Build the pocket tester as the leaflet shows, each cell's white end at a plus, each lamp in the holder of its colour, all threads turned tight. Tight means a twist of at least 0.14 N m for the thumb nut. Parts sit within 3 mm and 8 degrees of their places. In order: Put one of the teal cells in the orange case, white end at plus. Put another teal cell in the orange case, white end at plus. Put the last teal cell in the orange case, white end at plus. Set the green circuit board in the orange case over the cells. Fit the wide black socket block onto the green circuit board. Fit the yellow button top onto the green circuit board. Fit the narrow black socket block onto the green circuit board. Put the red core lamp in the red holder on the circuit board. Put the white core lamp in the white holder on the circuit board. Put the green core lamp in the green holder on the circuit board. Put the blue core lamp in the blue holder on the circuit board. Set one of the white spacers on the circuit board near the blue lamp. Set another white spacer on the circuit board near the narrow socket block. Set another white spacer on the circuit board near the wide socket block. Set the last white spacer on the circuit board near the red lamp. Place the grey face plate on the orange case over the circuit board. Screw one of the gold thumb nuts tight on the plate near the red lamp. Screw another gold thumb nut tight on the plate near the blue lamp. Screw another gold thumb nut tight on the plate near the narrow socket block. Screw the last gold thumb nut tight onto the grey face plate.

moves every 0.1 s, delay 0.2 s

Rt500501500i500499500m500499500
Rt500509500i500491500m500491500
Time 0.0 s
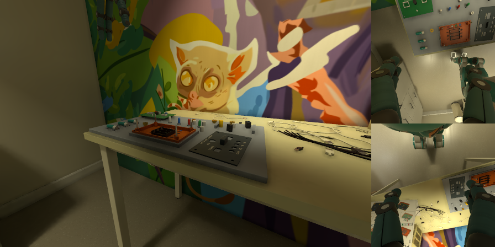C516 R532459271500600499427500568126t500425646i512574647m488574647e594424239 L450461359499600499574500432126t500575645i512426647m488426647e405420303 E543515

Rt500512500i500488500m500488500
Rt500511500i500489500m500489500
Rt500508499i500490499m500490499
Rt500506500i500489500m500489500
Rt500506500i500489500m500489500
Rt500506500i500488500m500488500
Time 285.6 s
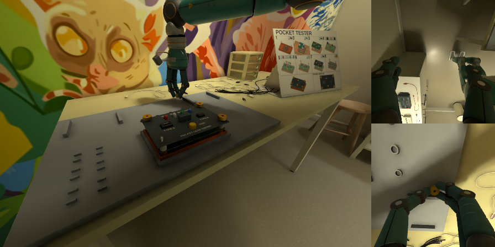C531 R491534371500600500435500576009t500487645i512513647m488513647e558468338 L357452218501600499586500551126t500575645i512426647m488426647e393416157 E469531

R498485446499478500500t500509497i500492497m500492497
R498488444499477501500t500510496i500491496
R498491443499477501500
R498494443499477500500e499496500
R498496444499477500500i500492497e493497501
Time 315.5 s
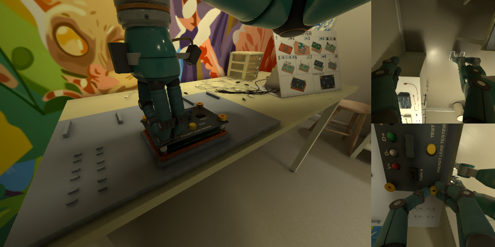C531 R487530300503600496560495420010t500485645i512512647m488512647e551481336 L357452218500600499586500551126t500575645i512426647m488426647e393416157 E469531

R500500500500500500500t500496500i500504500m500504500
Ri500506500m500505500
hold
Ri500503500
Rt500499500i500501500
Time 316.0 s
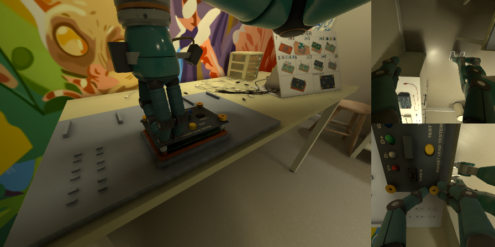C531 R487530300503600497560495420018t500481645i512517647m488517647e551481336 L357452218500600499586500551126t500575645i512426647m488426647e393416157 E469531

R500500500500496500500
R500499500500478500500
R499498500500459500500
R499499499500451500500
R500500498500450500500e495491502
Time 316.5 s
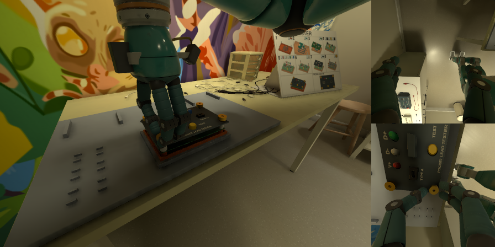C531 R487529300504600497571495429022t500480645i512519647m488519647e550481336 L357452218500600499586500551126t500575645i512426647m488426647e393416157 E469531

R500500499500449500500
R500500499500449500500
R500501499500449500500
R500501499500449500500
R501500499500450500500
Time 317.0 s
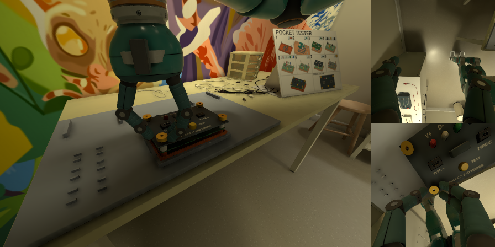C531 R487529300505600500598495517022t500480645i512519647m488519647e548477337 L357452218500600499586500551126t500575645i512426647m488426647e393416157 E469531

R501500499500450500500
R501501500500449499500
R501502500499452499500
R500501499499471500500
R500500500500490500500
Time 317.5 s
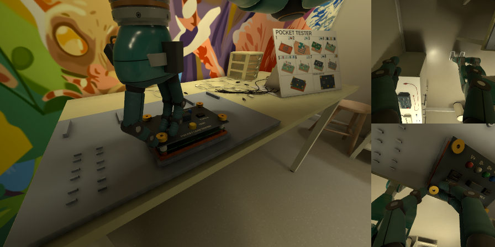C531 R487530300503600503541496591022t500480645i512519647m488519647e548474338 L357452218500600499586500551126t500575645i512426647m488426647e393416157 E469531

hold
R500500500
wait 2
R500501500
R501501500499501501500t500503501i500495500m500495500
Rt500504501
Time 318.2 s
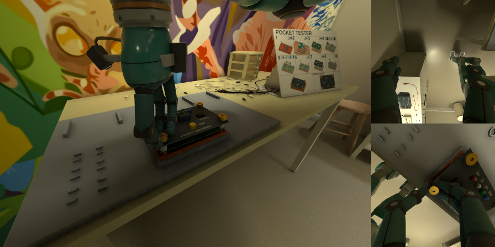C531 R487530300502600503516496599022t500480645i512519647m488519647e549474338 L357452218500600499586500551126t500575645i512426647m488426647e393416157 E469531

Rt500505500i500495500m500495500
Rt500506500i500494500m500494500
Rt500506500i500494500m500495500
Rt500501500i500499500m500494500
Rt500506497i500495498m500496498
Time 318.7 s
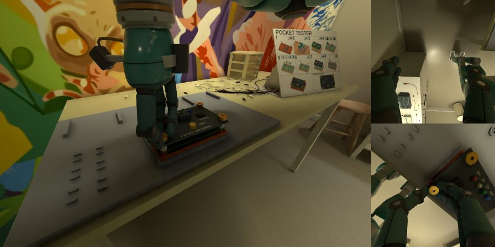C531 R487530300501600502517497599011t500485646i512514647m488513647e550474338 L357452218500600499586500551126t500575645i512426647m488426647e393416157 E469531

Rt500515493i500488495m500490495
Rt500523489i500482492m500484492
Rt500523488i500482492m500483492
R500500500500504500500t500523488i500481492m500482492
R499500501500524500500i500481491e497500499
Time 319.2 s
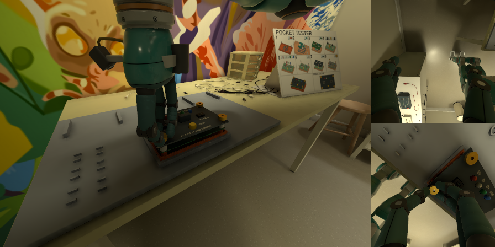C531 R487530299501600502517497599008t500487645i512512647m488511646e550474338 L357452218500600499586500551126t500575645i512426647m488426647e393416157 E469531

R499500501500545500500
R499500501500553499500
R499500501500555499500
R500500501501555500500
R500500501501555500500
